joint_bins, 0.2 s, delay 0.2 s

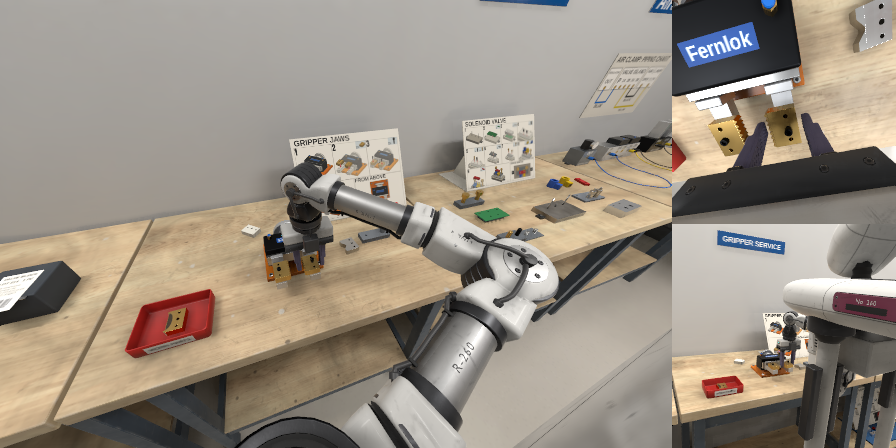R joints 78 99 -77 118 -76 97 -134, 635 -124 958, 0 0 -100, -7 -100 0, 48. Torso joints 581. Base. Camera 250 -33 1385, 73 -31 -61, -39 -92 0

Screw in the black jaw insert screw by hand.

129 129 130 127 129 130 126 110 128 128 128 128
